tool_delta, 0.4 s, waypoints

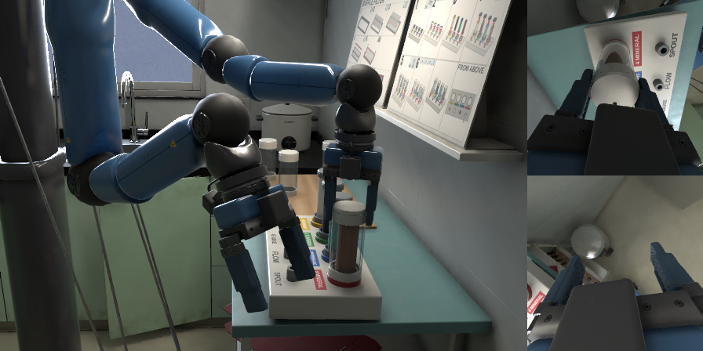R 29 308 546, 36 88 -30, -63 0 -78, 94. L 159 305 793, 0 100 0, -95 0 30, 60. Base. Camera 486, 1 28 96, 100 -2 0

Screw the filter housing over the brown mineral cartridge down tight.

R500500500 L500500500500500522491 B500500500
